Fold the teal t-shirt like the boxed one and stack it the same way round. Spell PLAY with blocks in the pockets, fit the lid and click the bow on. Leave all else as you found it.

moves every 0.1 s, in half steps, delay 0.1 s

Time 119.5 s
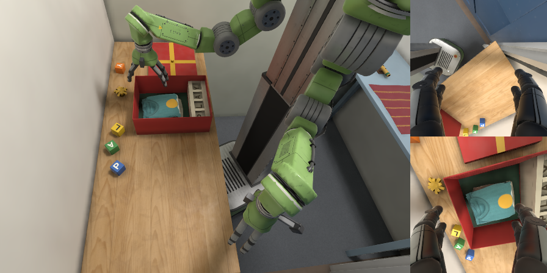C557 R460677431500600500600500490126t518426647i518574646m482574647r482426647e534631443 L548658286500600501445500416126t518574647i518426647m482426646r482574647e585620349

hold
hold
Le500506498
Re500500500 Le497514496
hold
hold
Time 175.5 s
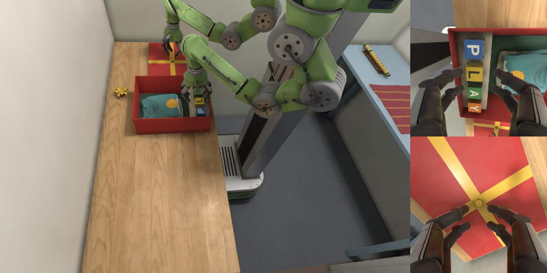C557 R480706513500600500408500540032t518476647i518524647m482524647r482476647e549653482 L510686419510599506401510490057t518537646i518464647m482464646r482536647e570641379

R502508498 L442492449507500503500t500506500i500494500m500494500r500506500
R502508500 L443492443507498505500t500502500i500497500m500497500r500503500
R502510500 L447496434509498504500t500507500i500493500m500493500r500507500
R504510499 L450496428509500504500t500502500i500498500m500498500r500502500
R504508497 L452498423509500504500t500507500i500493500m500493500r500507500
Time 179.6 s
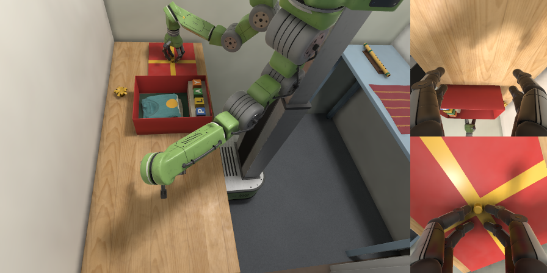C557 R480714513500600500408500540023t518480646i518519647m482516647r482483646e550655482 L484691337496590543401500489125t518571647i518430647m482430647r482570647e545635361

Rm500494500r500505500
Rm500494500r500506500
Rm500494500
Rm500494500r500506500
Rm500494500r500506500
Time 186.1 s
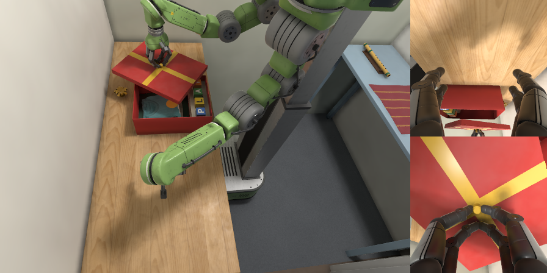C557 R468677457500600501417500444010t518485645i518511645m482505646r482495645e539638475 L484691337496590543401500489125t518571647i518430647m482430647r482570647e545635361

R512498463498478500500
R512498463500476500500
R511498461500476500500
R511500461498476500500
R513500459498476500500
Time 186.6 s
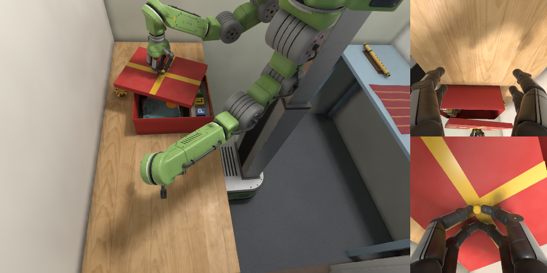C557 R470677447500600501431500427010t518485645i518511645m482505646r482495645e539638473 L484691337496590543401500489125t518571647i518430647m482430647r482570647e545635361

R515500459500476500500
R518502456500478500500
R522506455498478500500
R526508455498478500500
R527508459500480500500
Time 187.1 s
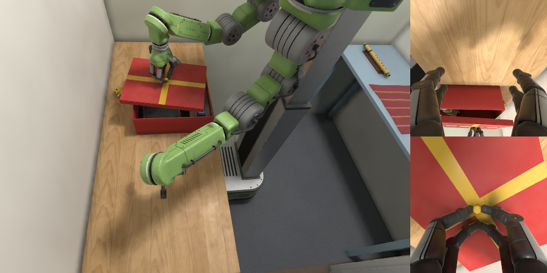C557 R475679435500600500448500415010t518485645i518511645m482505646r482495645e540638470 L484691337496590543401500489125t518571647i518430647m482430647r482570647e545635361

R526508463500482500500
R523508469498484498500
R516506479498490498500
R510502490
R504500497500498500500
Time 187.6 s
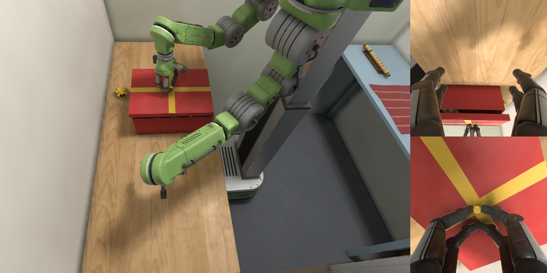C557 R480681426500600500460500408010t518485645i518511645m482505646r482495645e541640468 L484691337496590543401500489125t518571647i518430647m482430647r482570647e545635361

R502498502
hold
hold
R503502504
R503504504
R503508506500498500500
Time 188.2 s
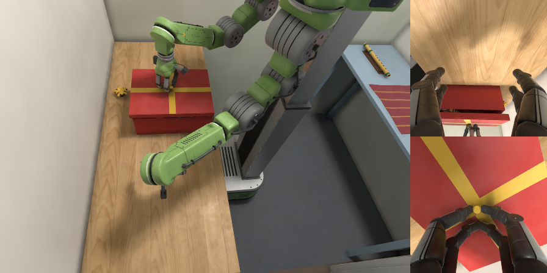C557 R480681426500600500461500408010t518485645i518511645m482505646r482495645e541640468 L484691337496590543401500489125t518571647i518430647m482430647r482570647e545635361

R503510506
R503510506
R503506504
R502504502
hold
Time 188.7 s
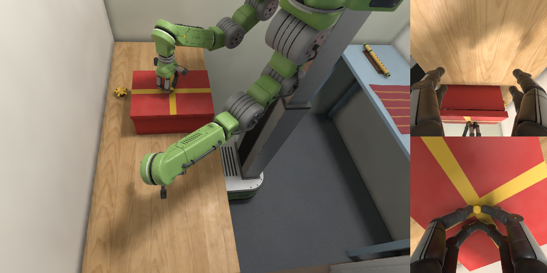C557 R480683427500600500461500408010t518485645i518511645m482505646r482495645e542641469 L484691337496590543401500489125t518571647i518430647m482430647r482570647e545635361

hold
hold
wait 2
R501498504
hold
hold
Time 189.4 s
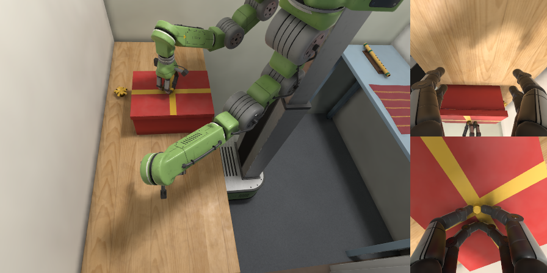C557 R480684427500600500461500408010t518485645i518511645m482505646r482495645e542641469 L484691337496590543401500489125t518571647i518430647m482430647r482570647e545635361

hold
R502500502
R504502501
R502504502
R502506502
R502506502
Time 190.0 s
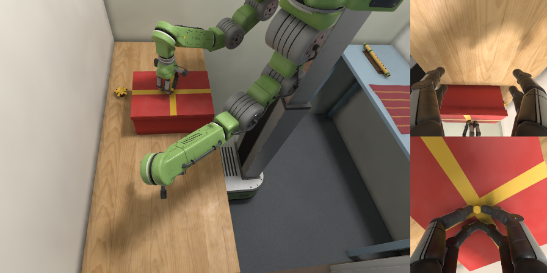C557 R480685427500600500461500408010t518485645i518511645m482505646r482495645e542642469 L484691337496590543401500489125t518571647i518430647m482430647r482570647e545635361

R502506502
R500506502
R500506502
hold
hold
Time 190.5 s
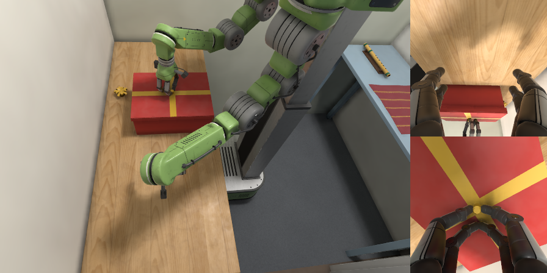C557 R480687427500600500461500408010t518485645i518511645m482505646r482495645e542643469 L484691337496590543401500489125t518571647i518430647m482430647r482570647e545635361

hold
R503504504
R503508504
R502508502
R502506502
R502506502
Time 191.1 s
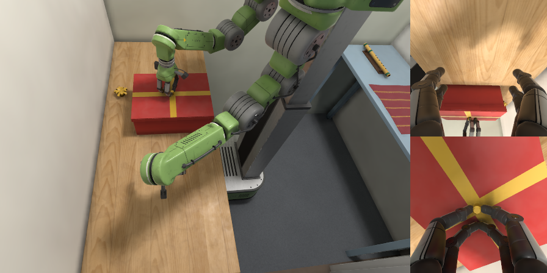C557 R480688427500600500461500408010t518485645i518511645m482505646r482495645e542644469 L484691337496590543401500489125t518571647i518430647m482430647r482570647e545635361

R502506502
R502506502
R503508504
R503510504
hold
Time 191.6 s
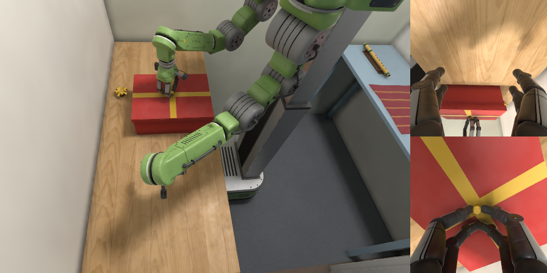C557 R480689427500600500461500408010t518485645i518511645m482505646r482495645e542644469 L484691337495590543401500489125t518571647i518430647m482430647r482570647e545634361

R503510504
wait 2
R503504504
R503500504t500511496i500485494m500482491r500518491
R503498504t500504498i500495498m500494497r500506497
Rt500499500i500501500m500501500r500499500
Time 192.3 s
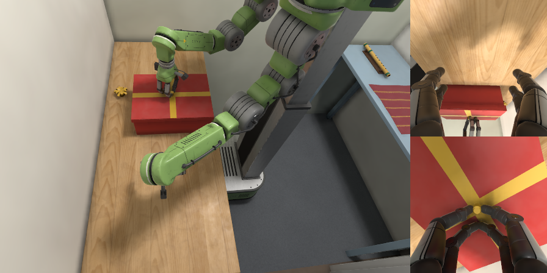C557 R480689427500600500461500408011t518485645i518511645m482505646r482495646e542644469 L484691337496590543401500489125t518571647i518430647m482430647r482570647e545635361

Rt500499500i500501500m500501500r500499500
Rt500498500i500501500m500502500r500499500
Rt500498500i500502500m500502500r500498500
Rt500495500i500505500m500506500r500494500
Rt500495501i500507501m500513501r500488501
Rt500497501m500515501r500486501
